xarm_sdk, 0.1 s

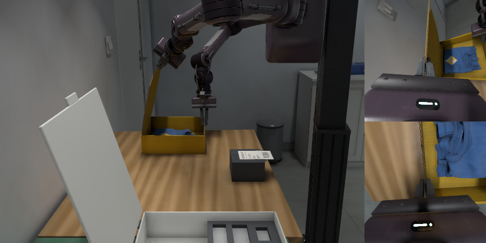R 410 -151 71, -1 7 -100, 98 21 0, 6. L 537 65 367, 60 -59 -54, -74 -16 -65, 3. Base. Camera 97 1368 554, 25 -92 -29, -97 -26 -3
right.set_servo_cartesian([409.9, -150.5, 71.3, 180.0, -3.9, 102.3])
right.set_gripper_position(48)
left.set_servo_cartesian([536.9, 64.6, 366.8, -129.7, -32.5, -110.7])
left.set_gripper_position(21)
base.move(0.0, 0.0, 0.0)

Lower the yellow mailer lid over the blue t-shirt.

right.set_servo_cartesian([402.6, -152.0, 70.7, 179.9, -3.9, 102.2])
right.set_gripper_position(62)
left.set_servo_cartesian([535.0, 65.4, 365.6, -125.9, -30.6, -112.7])
left.set_gripper_position(35)
